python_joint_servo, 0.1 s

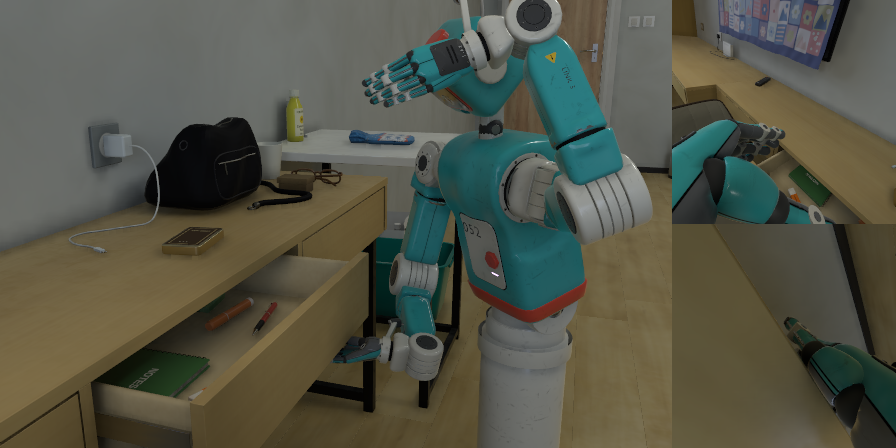R joints 27 11 -70 83 96 96 103, 348 -80 582, 61 -32 72, 63 -35 -69, 0, tips 42 63 53, 15 53 69, 3 55 74, -9 52 70, -21 45 60. L joints 117 59 -33 105 88 -91 96, 373 166 988, 36 -81 -46, -91 -42 3, 63, tips 10 8 81, 14 -69 82, 3 -70 83, -8 -70 80, -19 -69 68. Torso joints 70. Camera 742 831 1020, -40 -88 -26, -91 41 -1
right.servo_j([0.464, 0.193, -1.218, 1.441, 1.675, 1.684, 1.789])
right.gripper.move(0.000)
right.move_thumb(0.042, 0.063, 0.053)
right.move_index(0.015, 0.053, 0.069)
right.move_middle(0.003, 0.055, 0.074)
right.move_ring(-0.009, 0.052, 0.070)
right.move_little(-0.021, 0.045, 0.060)
left.servo_j([2.051, 1.025, -0.568, 1.827, 1.529, -1.587, 1.672])
left.gripper.move(0.063)
left.move_thumb(0.010, 0.008, 0.081)
left.move_index(0.014, -0.069, 0.082)
left.move_middle(0.003, -0.070, 0.083)
left.move_ring(-0.008, -0.070, 0.080)
left.move_little(-0.019, -0.069, 0.068)
torso.move(0.070)

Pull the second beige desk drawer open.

right.servo_j([0.410, 0.120, -1.268, 1.419, 1.603, 1.739, 1.773])
right.move_little(-0.022, 0.043, 0.059)
